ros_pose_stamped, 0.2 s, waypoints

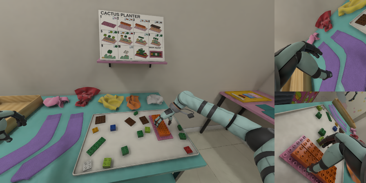R 529 -296 56, 0 0 -100, 5 100 0, 69, tips 13 -2 105, 18 80 105, 3 80 106. L 522 336 186, 0 0 -100, -100 -8 0, 53, tips 13 -6 104, 18 -72 106, 3 -72 105. Base. Head -15 18. Camera 208 -24 504, 83 -24 -51, -25 -97 6
right_pose: {position: {x: 0.5292, y: -0.2962, z: 0.0557}, orientation: {x: -0.026, y: -1.000, z: 0.001, w: 0.001}}
right_gripper: {position: 0.0690}
right_thumb: {thumb_x: 0.0127, thumb_y: -0.0015, thumb_z: 0.1045}
right_index: {index_x: 0.0179, index_y: 0.0800, index_z: 0.1054}
right_middle: {middle_x: 0.0032, middle_y: 0.0802, middle_z: 0.1055}
left_pose: {position: {x: 0.5220, y: 0.3357, z: 0.1856}, orientation: {x: -0.735, y: 0.678, z: 0.000, w: 0.000}}
left_gripper: {position: 0.0529}
left_thumb: {thumb_x: 0.0126, thumb_y: -0.0063, thumb_z: 0.1044}
left_index: {index_x: 0.0178, index_y: -0.0717, index_z: 0.1056}
left_middle: {middle_x: 0.0034, middle_y: -0.0719, middle_z: 0.1053}
base: {forward: 0.0000, left: 0.0000, turn_left: 0.000}
head: {pan: -0.257, tilt: 0.310}

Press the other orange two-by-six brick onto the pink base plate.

right_pose: {position: {x: 0.5289, y: -0.2938, z: 0.0551}, orientation: {x: -0.026, y: -1.000, z: 0.001, w: 0.001}}
right_gripper: {position: 0.0468}
right_thumb: {thumb_x: 0.0126, thumb_y: 0.0097, thumb_z: 0.1045}
right_index: {index_x: 0.0179, index_y: 0.0680, index_z: 0.1054}
right_middle: {middle_x: 0.0032, middle_y: 0.0701, middle_z: 0.1055}
left_pose: {position: {x: 0.5220, y: 0.3358, z: 0.1856}, orientation: {x: -0.735, y: 0.678, z: 0.000, w: 0.001}}
left_gripper: {position: 0.0530}
left_thumb: {thumb_x: 0.0128, thumb_y: -0.0070, thumb_z: 0.1048}
left_index: {index_x: 0.0177, index_y: -0.0722, index_z: 0.1056}
left_middle: {middle_x: 0.0035, middle_y: -0.0721, middle_z: 0.1053}
base: {forward: -0.0002, left: 0.0000, turn_left: 0.000}
head: {pan: -0.257, tilt: 0.311}
